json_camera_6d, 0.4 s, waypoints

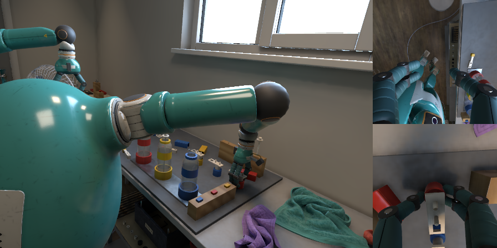R 211 227 882, -9 95 30, -75 13 -65, 27, tips 0 -24 145, 12 21 147, -12 19 147. L -488 -123 927, -8 95 30, 83 -10 54, 53, tips 0 35 145, 12 -34 147, -12 -35 146. Base. Camera 510, 8 -95 -31
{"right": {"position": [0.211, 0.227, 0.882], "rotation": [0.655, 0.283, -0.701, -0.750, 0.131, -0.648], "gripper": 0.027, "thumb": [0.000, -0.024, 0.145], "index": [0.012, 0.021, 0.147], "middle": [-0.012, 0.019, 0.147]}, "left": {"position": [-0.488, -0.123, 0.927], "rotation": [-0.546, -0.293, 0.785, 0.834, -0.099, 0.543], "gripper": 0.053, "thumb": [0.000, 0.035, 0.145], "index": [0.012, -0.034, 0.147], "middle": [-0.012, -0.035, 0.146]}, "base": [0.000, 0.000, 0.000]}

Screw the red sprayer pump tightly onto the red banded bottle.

{"right": {"position": [0.186, 0.173, 0.855], "rotation": [0.832, 0.246, -0.498, -0.545, 0.195, -0.815], "gripper": 0.012, "thumb": [0.000, -0.010, 0.141], "index": [0.012, 0.009, 0.144], "middle": [-0.012, 0.008, 0.144]}, "left": {"position": [-0.421, -0.079, 0.956], "rotation": [-0.606, -0.008, 0.795, 0.787, -0.150, 0.598], "gripper": 0.080, "thumb": [0.000, 0.049, 0.145], "index": [0.012, -0.048, 0.147], "middle": [-0.012, -0.048, 0.146]}, "base": [0.000, 0.000, 0.000]}
